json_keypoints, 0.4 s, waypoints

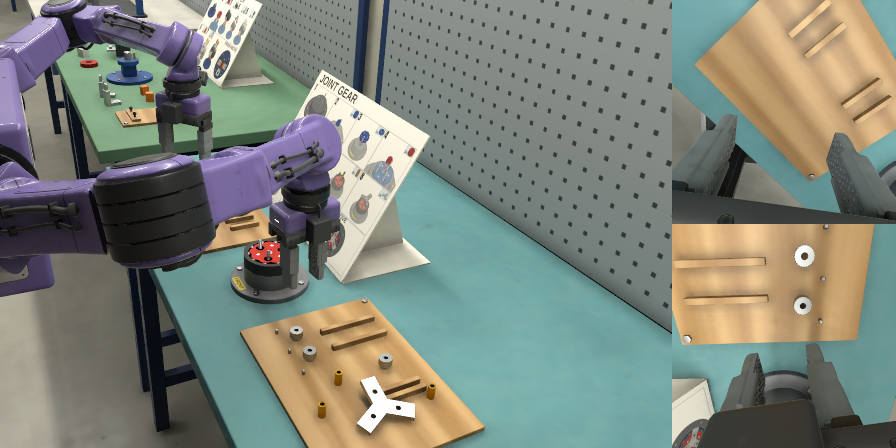R 470 -253 956, 1 1 -100, -98 -17 -1, 37. L 402 173 992, 0 0 -100, 66 -76 0, 76. Base. Camera 134 -986 1490, 41 77 -48, 90 -44 6
{"right": {"points": [469.1, -253.4, 1076.2, 498.2, -247.5, 956.4, 441.7, -257.6, 956.0]}, "left": {"points": [402.8, 173.2, 1111.6, 434.0, 136.8, 991.6, 370.9, 209.4, 991.7]}, "base": [0.0, 0.0, 0.000]}

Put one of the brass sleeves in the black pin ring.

{"right": {"points": [465.9, -379.5, 1055.0, 486.2, -375.7, 935.1, 446.0, -383.0, 935.0]}, "left": {"points": [402.7, 172.8, 1111.8, 434.0, 136.6, 991.7, 370.9, 209.2, 991.8]}, "base": [0.1, 0.0, 0.000]}
